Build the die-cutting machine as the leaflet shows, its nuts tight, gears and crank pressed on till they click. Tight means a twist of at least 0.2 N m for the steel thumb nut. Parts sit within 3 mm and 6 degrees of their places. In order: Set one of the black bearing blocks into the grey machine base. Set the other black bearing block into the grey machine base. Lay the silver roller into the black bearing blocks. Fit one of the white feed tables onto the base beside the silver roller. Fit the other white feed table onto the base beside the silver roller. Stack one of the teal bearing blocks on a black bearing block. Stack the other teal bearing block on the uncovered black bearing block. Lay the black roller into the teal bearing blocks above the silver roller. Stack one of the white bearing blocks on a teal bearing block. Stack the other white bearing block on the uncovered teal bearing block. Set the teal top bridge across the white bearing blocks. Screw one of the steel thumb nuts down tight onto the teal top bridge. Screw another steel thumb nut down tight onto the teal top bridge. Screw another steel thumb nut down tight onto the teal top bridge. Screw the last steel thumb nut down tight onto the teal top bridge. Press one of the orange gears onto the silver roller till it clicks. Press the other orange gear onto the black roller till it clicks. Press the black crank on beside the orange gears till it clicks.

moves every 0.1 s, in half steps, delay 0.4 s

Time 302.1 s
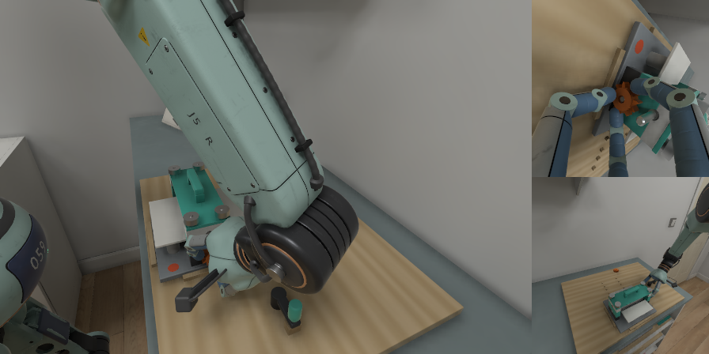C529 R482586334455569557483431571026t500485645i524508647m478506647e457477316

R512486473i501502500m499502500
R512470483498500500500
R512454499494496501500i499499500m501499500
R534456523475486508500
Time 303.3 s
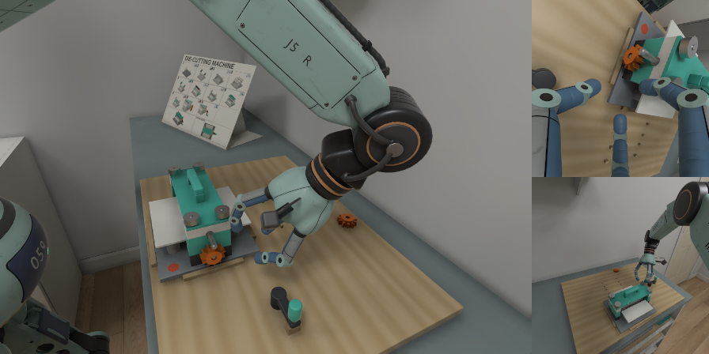C529 R501576337444582514471465589051t500466647i529517646m471516646e461482333

R577512559450478451500
R575512557459478446500
R573514555465478441500
R568516550473478441500
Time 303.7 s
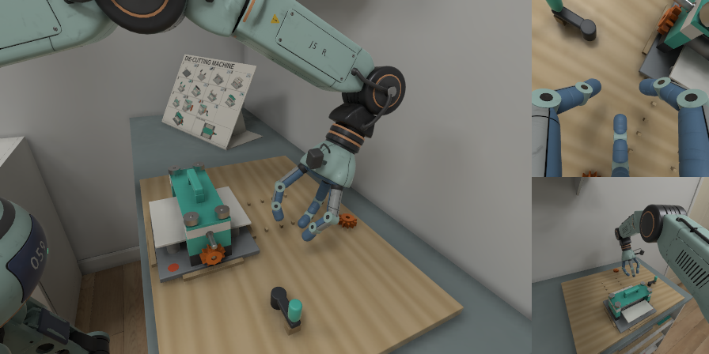C529 R519578349460585467455513588051t500466647i529517646m471516646e464495353

R560518546481480446500
R545518532488482459500
R532516521493486469500
R517510510497492484500
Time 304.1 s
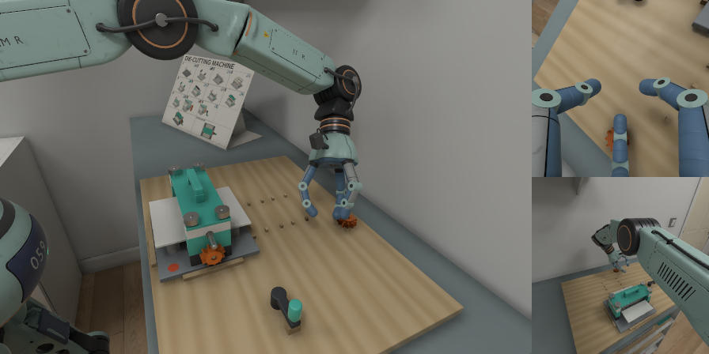C529 R536580360500577436457557570051t500466647i529517646m471516646e461503369

hold
hold
hold
R500516498500500498500
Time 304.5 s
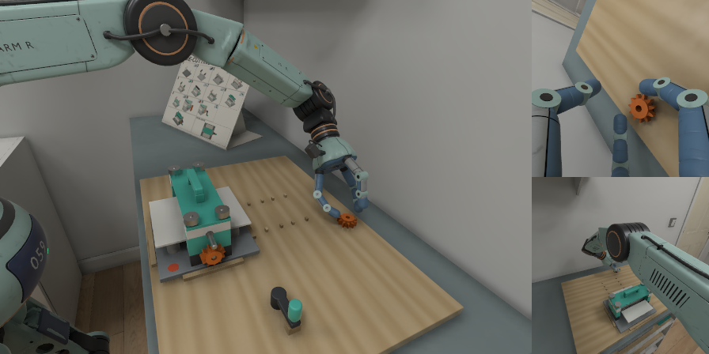C529 R547583368531565430471576558051t500466647i529517646m471516646e458506376

R500530498
R500532498
R500524500
R500514500
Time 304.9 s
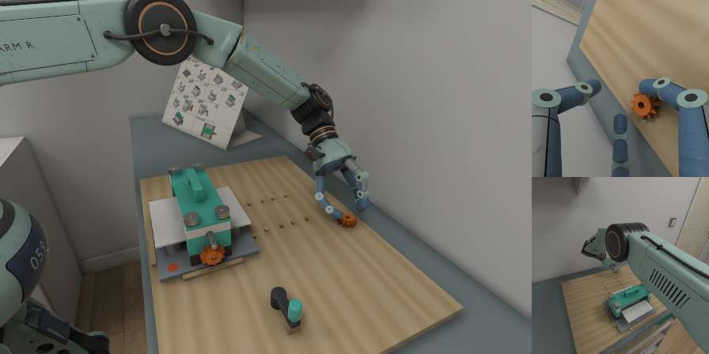C529 R548583368533564431472577558051t500466647i529517646m471516646e458505376

hold
hold
Rt500506500i496498500m505497500
R500502500t500512500i490495500m510495500
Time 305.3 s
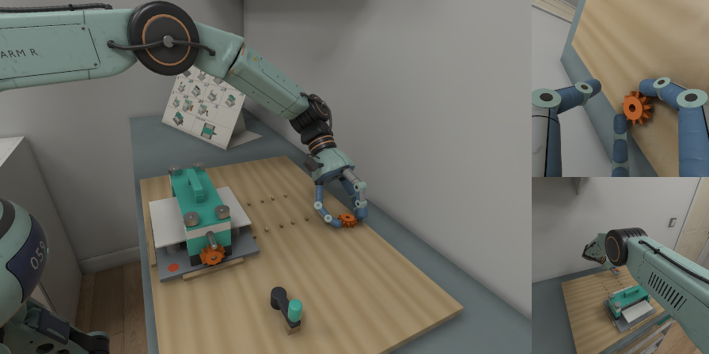C529 R548589368533564431473577558051t500466647i529517646m471516646e458510376

R500502502t500512500m510494500
R500502502t500512500i496498500m504498500
R500502502t500512500i502502499m499502499
R498500500500500502500t500501499i495499498m506499498
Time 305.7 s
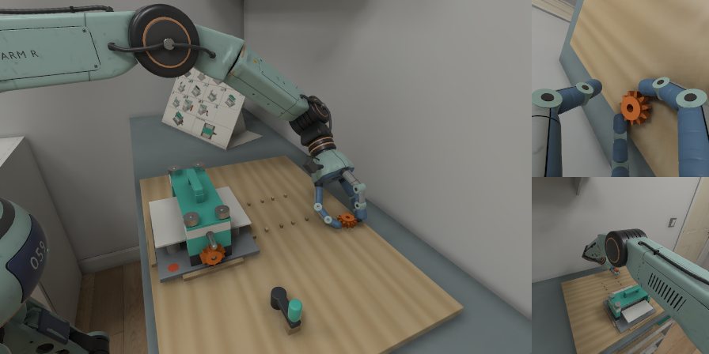C529 R548590368534564431473577558049t500467647i528516646m472516646e458510376

R492484495501502508500t500500498i490496497m511496497
R483468486503506516500t500502496i485493495m515493495
R468468473509512531500t500504497i486494495
R455480460516516546500t500500499i491498498m509498497
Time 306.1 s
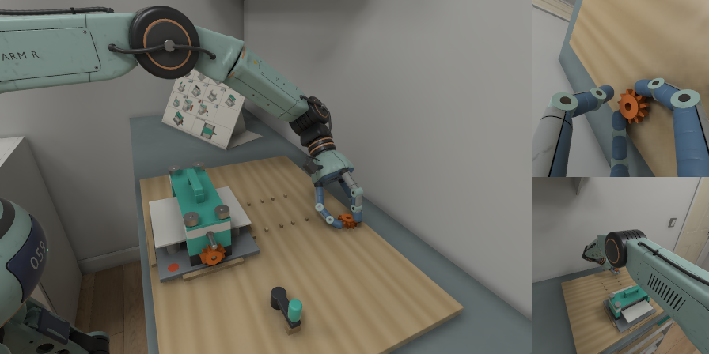C529 R548590368533564431473577558032t500485647i526513647m475513647e458511376

R448486451521516552500t500498501m509499497
R444490449527516553500
R442490449532516551500i490499497
R441490446538516548500
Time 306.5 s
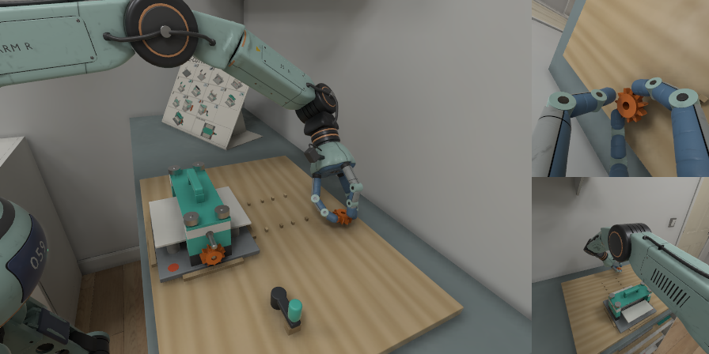C529 R542585364518572432464569563027t500486643i524509646m477509646e459506374

R439490444542516542500
R437490442547516538500
R437490442551516531500
R437492442556516525500
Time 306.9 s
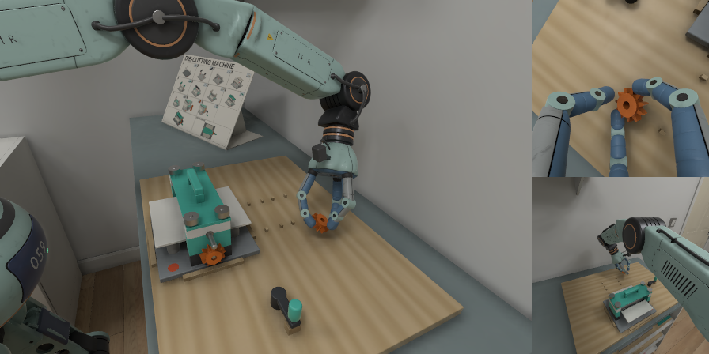C529 R529583354482584449451537579029t500484644i525510647m477509646e463502364

R435492442557516517500
R433492440559516509500
R433490440560518501500
R431492440559520495500
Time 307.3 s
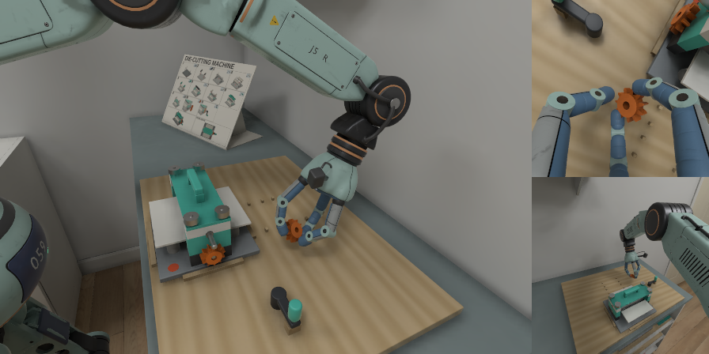C529 R517582345458588479455500589029t500484644i524510647m477509646e464492347

R433494442553520489500
R437494446548520482500
R446494455538518481500
R459496468528514484500
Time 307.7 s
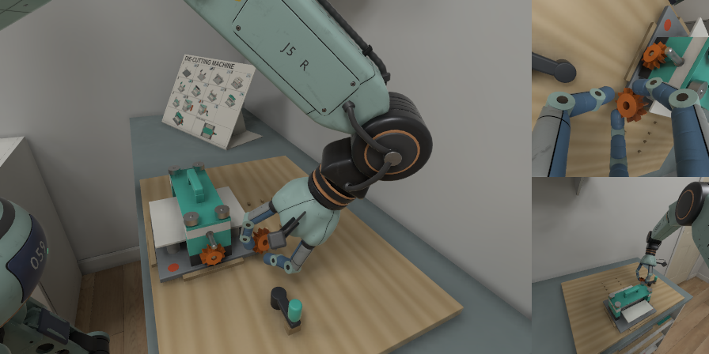C529 R501580332453584527468455583029t500484644i524510647m477509646e460480328

R475502492515508491500
R485508511
R492510517
R495508516
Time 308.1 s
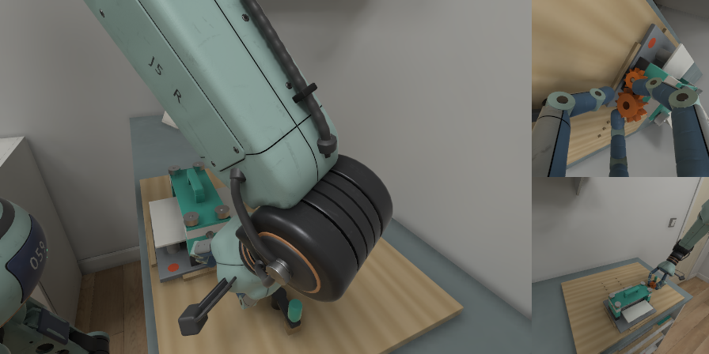C529 R488578323469575559471434569029t500484644i524510647m477509646e452471311

hold
hold
hold
hold
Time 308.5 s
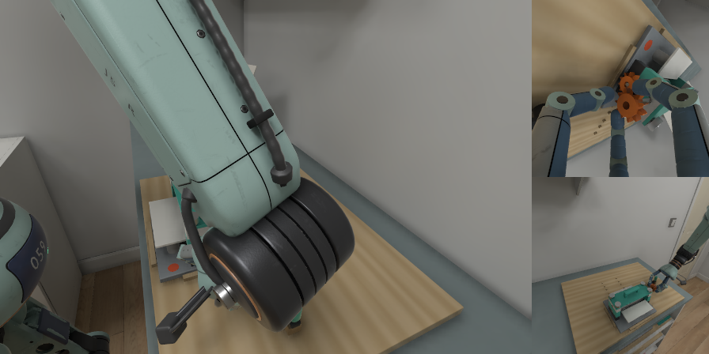C529 R486580325473573563471431567029t500484644i524510647m477509646e450469309

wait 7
R500500502496496504500
R499498506489492507500
R499498506490494505500
R497500506
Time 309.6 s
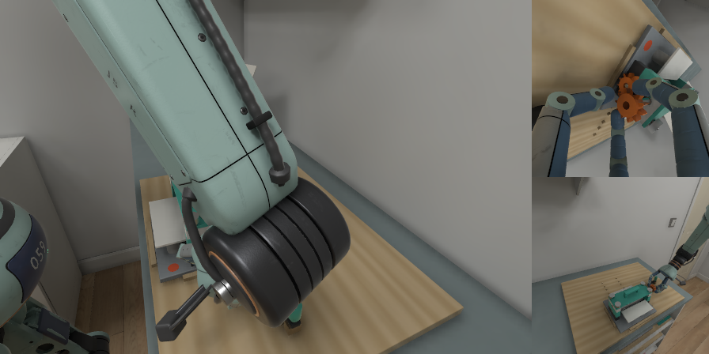C529 R485580325472573563471431567029t500484644i524510647m477509646e451469309

R497500506
R497500508
R495500510
R495500510
